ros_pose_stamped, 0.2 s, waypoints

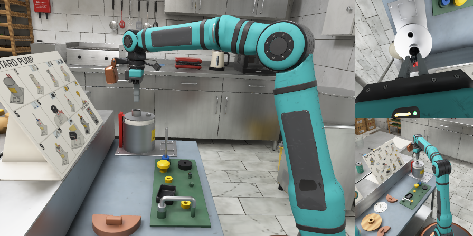R 429 -646 226, 0 0 -100, 33 94 0, 17. Camera 666 336 469, -38 -87 -31, -92 38 5
pose: {position: {x: 0.4287, y: -0.6457, z: 0.2255}, orientation: {x: -0.169, y: -0.986, z: 0.000, w: 0.002}}
gripper: {position: 0.0175}

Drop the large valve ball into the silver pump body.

pose: {position: {x: 0.4287, y: -0.6457, z: 0.1895}, orientation: {x: -0.169, y: -0.986, z: 0.000, w: 0.002}}
gripper: {position: 0.0136}
